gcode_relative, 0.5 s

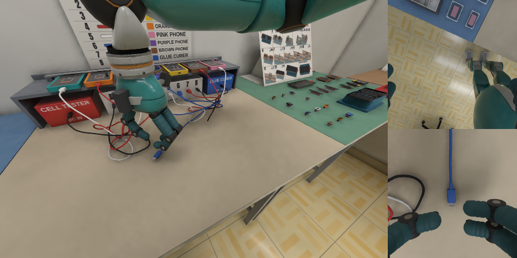R 377 -148 53, 0 0 -100, -93 -37 0, 22, tips 0 -20 130, 12 19 131, -12 19 131. L 346 330 490, 0 0 -100, 0 -100 0, 126, tips 0 75 145, 12 -74 147, -12 -74 147. Base. Head -46 39. Camera 168 -61 258, 54 -56 -63, -72 -70 0

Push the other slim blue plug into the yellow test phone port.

T1 G91 G1 X4.5 Y-8.0 Z-28.7 A0.0 B0.0 C0.8 S22.0
